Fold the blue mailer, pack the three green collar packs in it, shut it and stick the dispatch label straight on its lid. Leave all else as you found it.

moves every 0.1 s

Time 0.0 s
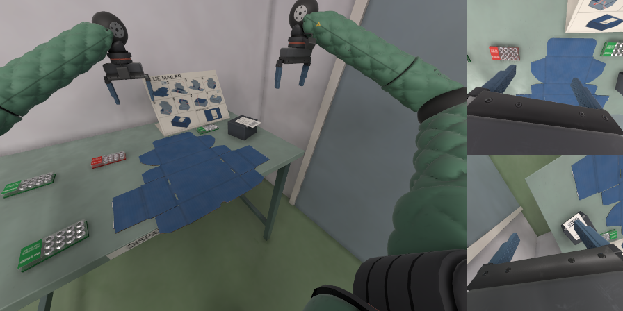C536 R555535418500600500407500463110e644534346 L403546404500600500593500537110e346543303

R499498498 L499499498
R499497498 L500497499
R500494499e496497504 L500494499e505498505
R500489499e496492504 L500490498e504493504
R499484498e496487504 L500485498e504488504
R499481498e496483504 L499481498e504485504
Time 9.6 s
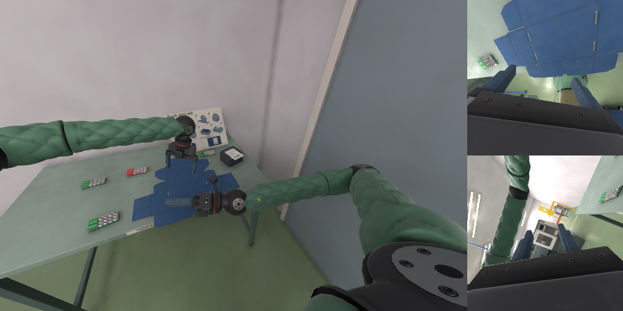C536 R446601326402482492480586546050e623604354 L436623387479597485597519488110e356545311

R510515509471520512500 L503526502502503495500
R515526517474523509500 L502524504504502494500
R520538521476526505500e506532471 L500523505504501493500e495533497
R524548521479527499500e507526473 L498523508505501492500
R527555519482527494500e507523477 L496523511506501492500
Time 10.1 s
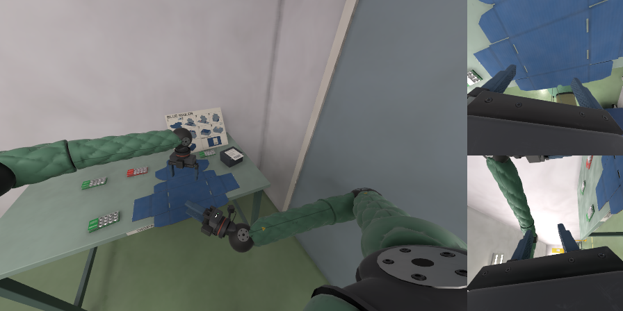C536 R457621337413481545486598513050e627623340 L437637392491599492599508486110e353559309

R530559515485525490500e506520480 L493520514507500492500
R531555510488523488500e505516483 L492516515507499492500
R519533505493514492500 L495508509505499495500
R506512501 L498502502
hold
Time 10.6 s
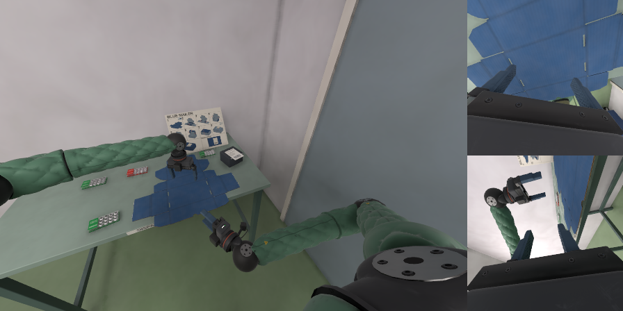C536 R467640341426500568500600500050e629630333 L435643397500600500599500487110e349565306

hold
hold
hold
R499498498 L499498498
R499497497 L499497497
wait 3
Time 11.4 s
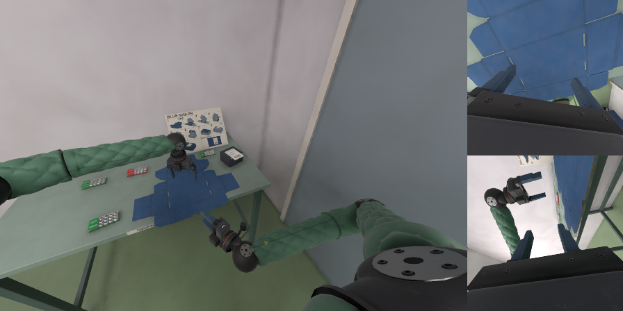C536 R467640340426500568500600500050e629630333 L434643397500600500599500487110e349565306

L500511501503500492460
L501523503506500485460
L499529503507500483460
L500527504508500483460
L500527504508499483460
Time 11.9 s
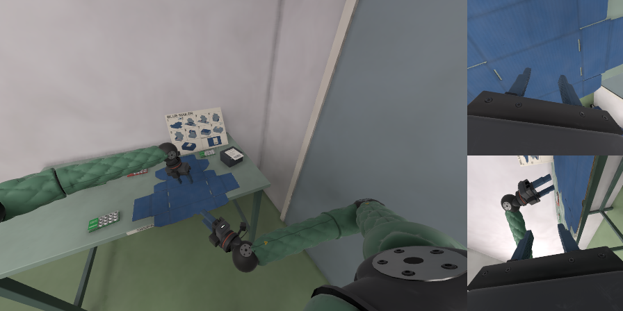C536 R467640340426500568500600500050e629630333 L435654399523597509597478486045e343579297

L500526503507499484460e494535482
L501521502505500489474
L500518500503500494500
L500509499
hold
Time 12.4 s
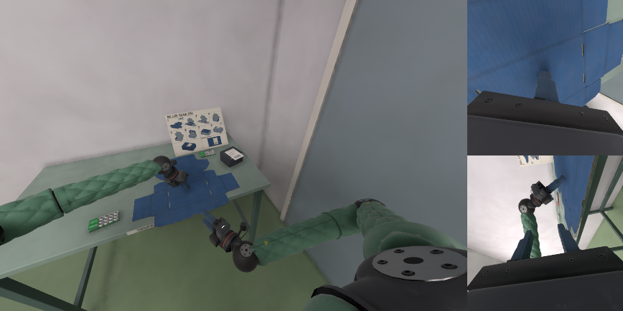C536 R467640341426500568500600500050e629630333 L435665400539591516592463484000e340591291

hold
hold
L500501499
L500503499
L500504497
L499503494
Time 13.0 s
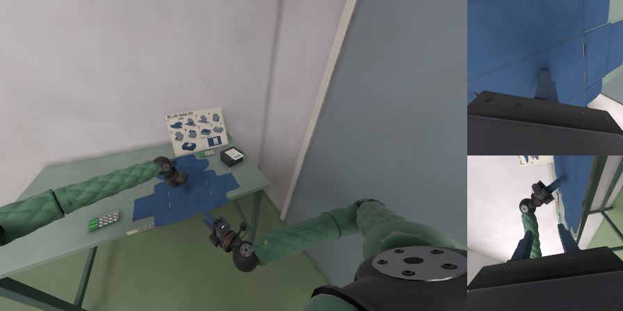C536 R467640341426500568500600500050e629630333 L435666400539591517592463484000e340592290

L499504490
L499503486
L500502483
L500502482
L500502482
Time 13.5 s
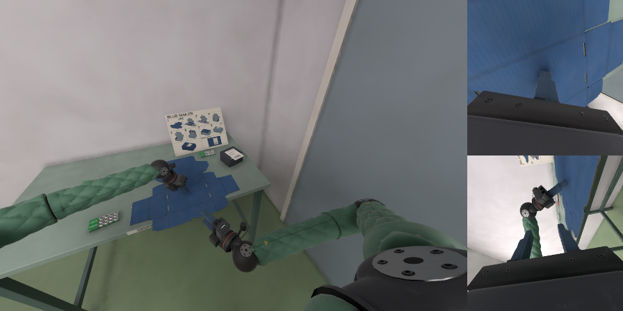C536 R467640341426500568500600500050e629630333 L435666394539590517592463484000e337592286

L500501482
L500502482
L499502483
L500502483
L500502482
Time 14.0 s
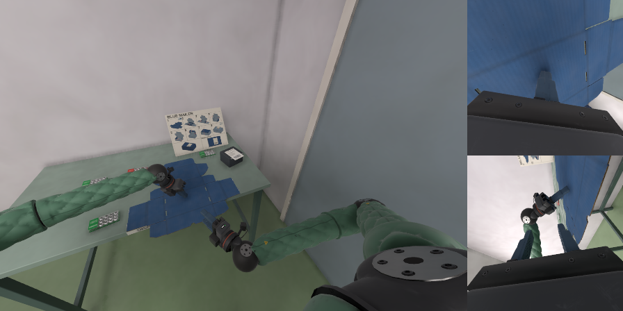C536 R467640341426500568500600500050e629630333 L435666386539590517592463484000e333592282

L500501482
L499501482
L500501486
hold
hold
